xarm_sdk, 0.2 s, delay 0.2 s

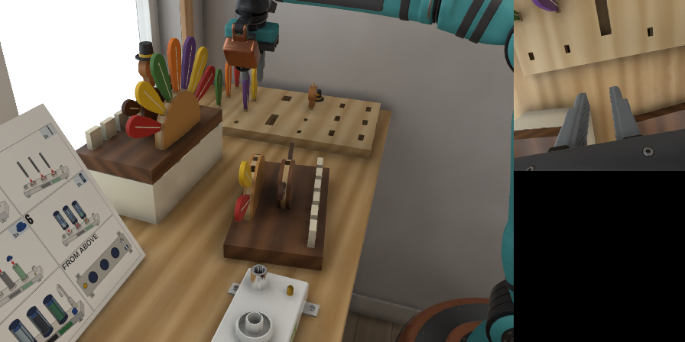R 738 -140 187, 2 -17 -99, -100 -7 -1, 24. Base. Camera 395 855 554, 27 -82 -51, -95 -33 3
arm.set_servo_cartesian([738.2, -140.0, 187.3, -179.4, -9.7, -86.4])
arm.set_gripper_position(187)
base.move(0.0, 0.0, 0.0)

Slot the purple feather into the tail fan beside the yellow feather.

arm.set_servo_cartesian([785.7, -246.4, 169.6, -180.2, -1.1, -88.0])
